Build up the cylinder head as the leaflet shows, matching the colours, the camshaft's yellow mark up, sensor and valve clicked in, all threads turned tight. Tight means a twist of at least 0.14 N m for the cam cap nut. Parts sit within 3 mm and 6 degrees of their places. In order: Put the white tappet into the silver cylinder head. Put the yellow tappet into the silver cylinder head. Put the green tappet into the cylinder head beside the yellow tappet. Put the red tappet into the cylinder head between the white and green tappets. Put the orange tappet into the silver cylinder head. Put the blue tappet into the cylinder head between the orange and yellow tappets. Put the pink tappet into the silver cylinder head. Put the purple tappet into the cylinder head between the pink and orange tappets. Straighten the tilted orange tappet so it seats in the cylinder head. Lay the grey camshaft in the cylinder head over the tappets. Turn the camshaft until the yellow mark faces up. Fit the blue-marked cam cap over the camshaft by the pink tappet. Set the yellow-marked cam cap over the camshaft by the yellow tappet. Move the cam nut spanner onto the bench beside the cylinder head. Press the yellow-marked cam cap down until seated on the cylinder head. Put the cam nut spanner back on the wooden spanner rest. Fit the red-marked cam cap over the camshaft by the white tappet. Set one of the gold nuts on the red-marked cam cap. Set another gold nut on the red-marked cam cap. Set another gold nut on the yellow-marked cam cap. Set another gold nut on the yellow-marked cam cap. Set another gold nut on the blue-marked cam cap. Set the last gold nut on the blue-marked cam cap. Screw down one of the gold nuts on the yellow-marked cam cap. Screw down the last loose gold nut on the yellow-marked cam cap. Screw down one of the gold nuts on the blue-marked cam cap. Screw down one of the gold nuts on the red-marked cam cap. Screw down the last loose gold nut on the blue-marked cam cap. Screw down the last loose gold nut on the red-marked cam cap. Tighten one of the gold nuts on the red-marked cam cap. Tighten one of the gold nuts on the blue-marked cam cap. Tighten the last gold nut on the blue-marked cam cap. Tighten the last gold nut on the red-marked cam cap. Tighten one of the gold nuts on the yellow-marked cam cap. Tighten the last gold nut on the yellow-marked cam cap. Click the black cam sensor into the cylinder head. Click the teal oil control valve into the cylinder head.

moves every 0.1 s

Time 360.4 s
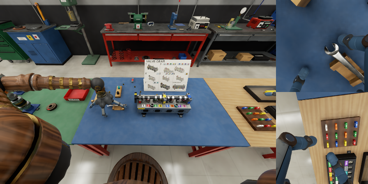C548 R716609313500600500579500561039t500471679i645500658m500529678r360500663e668535220 L437669358500600500502500600100t500560679i646500658m500440679r354500658e348563318 E510548

L499501496
L499500495
L499500495
L499500496
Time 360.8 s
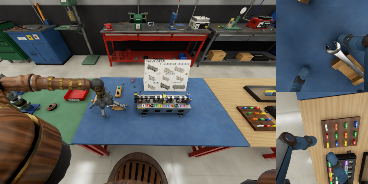C548 R716609313500600500579500561039t500471679i645500658m500529678r360500663e668535220 L437669357500600500502500600099t500560679i646500658m500442679r354500658e348563317 E510548

L499499497
L499498498500500499500m500498500
L499497498
L499496497
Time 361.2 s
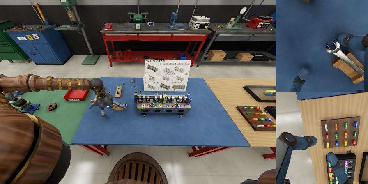C548 R716609313500600500579500561039t500471679i645500658m500529678r360500663e668535220 L437668356500600500502500600100t500560679i646500658m500440679r354500658e347563316 E510548

L499496497
L499496498
L499496498
L499496497
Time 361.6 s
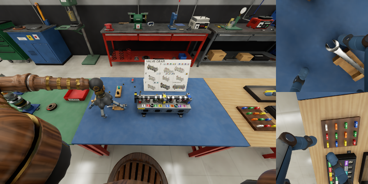C548 R716609313500600500579500561039t500471679i645500658m500529678r360500663e668535220 L437666355500600500502500600100t500560679i646500658m500440679r354500658e347562316 E510548

L499496497
hold
hold
hold
L495500501
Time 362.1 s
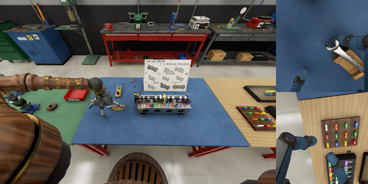C548 R716609313500600500579500561039t500471679i645500658m500529678r360500663e668535220 L437666355500600500502500600100t500560679i646500658m500440679r354500658e347561315 E510548

L491501503e498495497
L487501502e497495494
L484502500
L483502496
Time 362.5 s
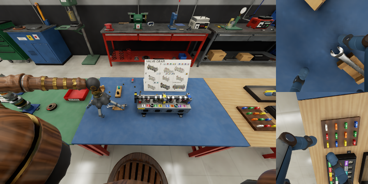C548 R716609313500600500579500561039t500471679i645500658m500529678r360500663e668535220 L432667356500600500502500600100t500560679i646500658m500440679r354500658e345560312 E510548

L485501492
L490500489
L494500487
L499500489500500501500
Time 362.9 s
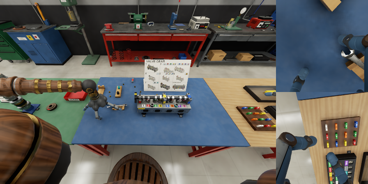C548 R716609313500600500579500561039t500471679i645500658m500529678r360500663e668535220 L428667351500600500502500600100t500560679i646500658m500440679r354500658e342559306 E510548

L502500492
L505500496
L507500498
L508499499
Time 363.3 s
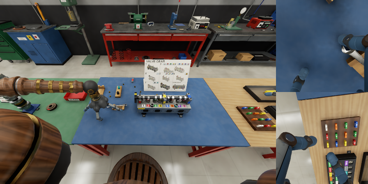C548 R716609313500600500579500561039t500471679i645500658m500529678r360500663e668535220 L431667350500600500502500600100t500560679i646500658m500440679r354500658e342559308 E510548

L507499499
L506500499
L505500499
L505500499
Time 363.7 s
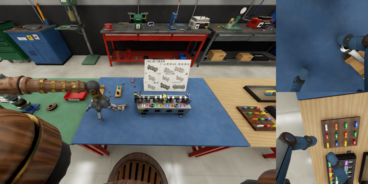C548 R716609313500600500579500561039t500471679i645500658m500529678r360500663e668535220 L434667350500600500502500600100t500560679i646500658m500440679r354500658e344560311 E510548

L504500500
L502500500
L500499499
L497498499
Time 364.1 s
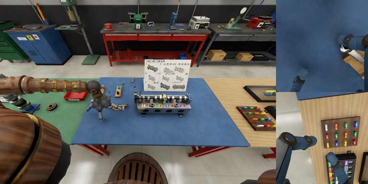C548 R716609313500600500579500561039t500471679i645500658m500529678r360500663e668535220 L435667350500600500502500600100t500560679i646500658m500440679r354500658e345561312 E510548

L494496499
L494492500
L495489501
L498489502
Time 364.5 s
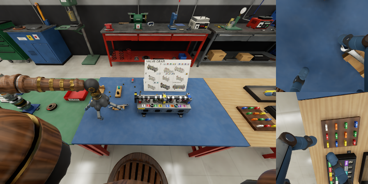C548 R716609313500600500579500561039t500471679i645500658m500529678r360500663e668535220 L433663350500600500502500600100t500560679i646500658m500440679r354500658e344558310 E510548

L500489502
L500493501
hold
hold
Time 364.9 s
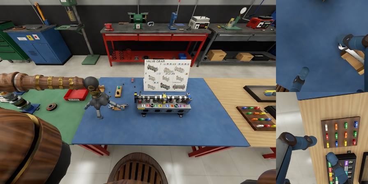C548 R716609313500600500579500561039t500471679i645500658m500529678r360500663e668535220 L433661351500600500502500600100t500560679i646500658m500440679r354500658e344556310 E510548

L500500504500498500500t500498500m500503500
L502500510500496500500t500492500m500508500
L503500515500494499500t500488500m500512500e505501510
L503500518500492500500t500488500m500512500
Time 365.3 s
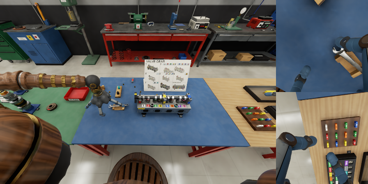C548 R716609313500600500579500561039t500471679i645500658m500529678r360500663e668536220 L434661356500600499494501600082t500550679i646500658m500448679r354500658e345557312 E510548

L504499520501491500500t500488494m500512495
L504500521501491500500t500488489m500512490
L504500520500491500500t500494495m500504499
L504500518500491500500t500493497i496500504m500511496r504500504
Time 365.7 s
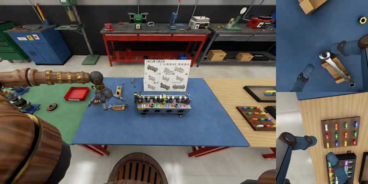C548 R716610313500600500579500561039t500471679i645500658m500529678r360500663e668536220 L437661365500600499480501598059t500538671i646500658m500459674r354500658e348559318 E510548

L503499515501493500500t500499497i501500500m500503495r499500500
L501499511501495500500t500496497i498500501m500507495r502500501
L500500505t500492495i496500503m500511494r503500503
L500500501t500501499i502500498m500497501r498500498
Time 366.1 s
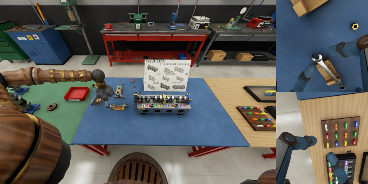C548 R716610313500600500579500561039t500471679i645500658m500529678r360500663e668536220 L438661369500600500474500597040t500531666i639500664m500471667r359500662e350560321 E510548

Lt500499500i503500497m500503497r498500498
Lt500504501i503500497m500496496r496500496
Lt500503500i505500496m500496498
Lt500512506i505500496m500486506
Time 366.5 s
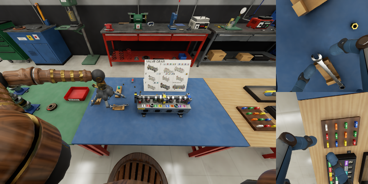C548 R716610313500600500579500561039t500471679i645500658m500529678r360500663e668536220 L438661369500600500475500597050t500536667i640500663m500466665r355500658e350560321 E510548

Lt500531513m500465516
Lt500557514i505500496m500446516
Lt500560505m500444507
Lt500541498m500455498
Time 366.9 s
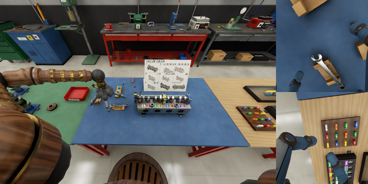C548 R716610313500600500579500561039t500471679i645500658m500529678r360500663e668536220 L438661369500600500475500597171t500598682i644500660m500408682r354500657e350560321 E510548

Lt500520496i503500498m500475496
Lt500508498
hold
Li501500499
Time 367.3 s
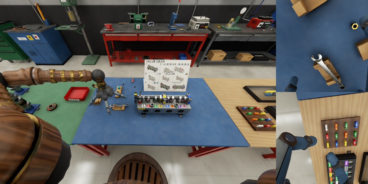C548 R716610313500600500579500561039t500471679i645500658m500529678r360500663e668536220 L438661369500600500475500597195t500611679i646500657m500391679r354500657e350560321 E510548

Lt500492500m500503500
Lt500484500m500509500
Lt500487500m500512500
Lt500491500m500512500
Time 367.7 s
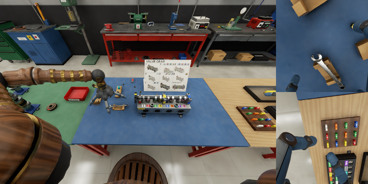C548 R716610313500600500579500561039t500471679i645500658m500529678r360500663e668536220 L438661369500600500475500597175t500596679i646500657m500402679r354500657e350560321 E510548

Lt500495500m500511500
Lt500496500m500512500
Lt500495500m500512500
Lt500494500m500512500
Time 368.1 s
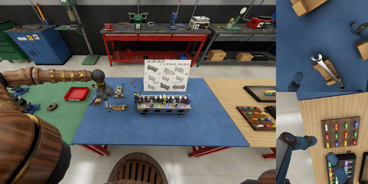C548 R716610313500600500579500561039t500471679i645500658m500529678r360500663e668536220 L438661369500600500475500597154t500590679i646500657m500416679r354500657e350560321 E510548

Lt500492500m500512500
Lt500492500m500512500
Lt500492500m500512500
Lt500492500m500512500
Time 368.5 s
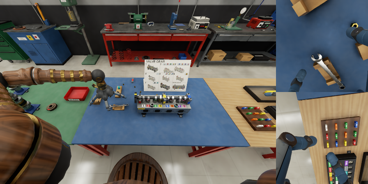C548 R716610313500600500579500561039t500471679i645500658m500529678r360500663e668536220 L438661369500600500475500597130t500580679i646500657m500430679r354500657e350560321 E510548

Lt500492500m500512500
Lt500492500m500512500
Lt500492500m500512500
Lt500489500m500512500
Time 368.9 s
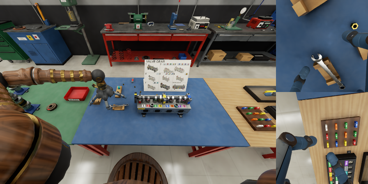C548 R716610313500600500579500561039t500471679i645500658m500529678r360500663e668536220 L438661369500600500475500597105t500569679i646500657m500444679r354500657e350560321 E510548

Lt500488500m500512500
Lt500488500m500512500
Lt500488500m500506500
Lt500488500m500506500
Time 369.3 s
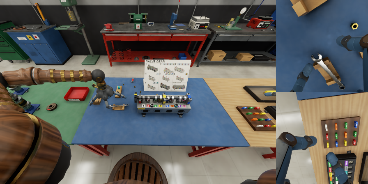C548 R716610313500600500579500561039t500471679i645500658m500529678r360500663e668536220 L438661369500600500475500597078t500554679i646500657m500456679r354500657e350560321 E510548

Lt500488500m500504500
Lt500488500
Lt500495498i498500502m500509497r501500502
Lt500498500i500500501m500501500r499500500
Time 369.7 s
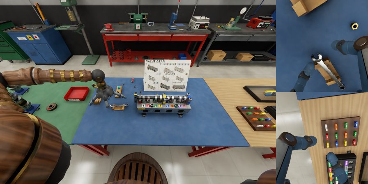C548 R716610313500600500579500561039t500471679i645500658m500529678r360500663e668536220 L438661369500600500475500597059t500542678i646500658m500463678r354500657e350560321 E510548

Lt500497499m500503499r501500500
Lt500490497i497500503m500510496r503500502
Lt500498501i500500499m500498501r499500499
Li501500499
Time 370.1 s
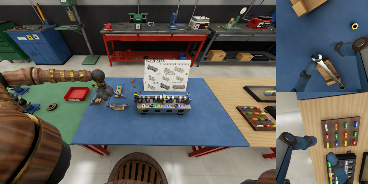C548 R716610313500600500579500561039t500471679i645500658m500529678r360500663e668536220 L438661369500600500475500597051t500537678i644500659m500466677r355500658e350560321 E510548

Lt500504502
hold
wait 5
L498500500
L497500500
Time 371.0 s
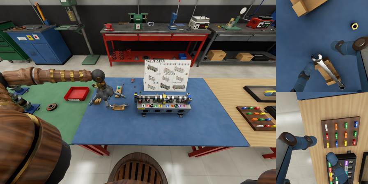C548 R716610313500600500579500561039t500471679i645500658m500529678r360500663e668536220 L438661369500600500475500597059t500540679i646500658m500461679r354500657e350560321 E510548

L497501499
L498502497
hold
hold
